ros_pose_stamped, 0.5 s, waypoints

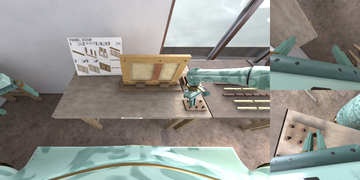R 389 -380 65, -42 -25 -87, -50 87 -1, 12. L 302 496 263, 0 0 -100, -71 70 -1, 108. Base. Head 0 55. Camera 122 0 611, 57 0 -82, 0 -100 0
right_pose: {position: {x: 0.3886, y: -0.3800, z: 0.0649}, orientation: {x: 0.248, y: -0.935, z: 0.069, w: 0.243}}
right_gripper: {position: 0.0117}
left_pose: {position: {x: 0.3024, y: 0.4962, z: 0.2629}, orientation: {x: -0.384, y: 0.923, z: -0.002, w: 0.001}}
left_gripper: {position: 0.1080}
base: {forward: 0.0000, left: 0.0000, turn_left: 0.000}
head: {pan: 0.001, tilt: 0.961}

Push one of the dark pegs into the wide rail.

right_pose: {position: {x: 0.4002, y: -0.3268, z: 0.0957}, orientation: {x: 0.189, y: -0.975, z: 0.014, w: 0.114}}
right_gripper: {position: 0.0000}
left_pose: {position: {x: 0.3022, y: 0.4965, z: 0.2628}, orientation: {x: -0.384, y: 0.923, z: -0.002, w: 0.002}}
